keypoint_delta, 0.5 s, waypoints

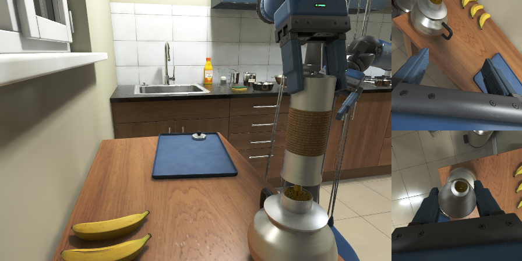R 182 46 374, 7 93 -37, -99 0 -17, 59. L 312 126 608, -67 59 -45, -69 -27 67, 94. Camera 387, 0 31 95, 100 0 0

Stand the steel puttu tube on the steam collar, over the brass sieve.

R499503500488500498510500502 L500499501499501501499501500
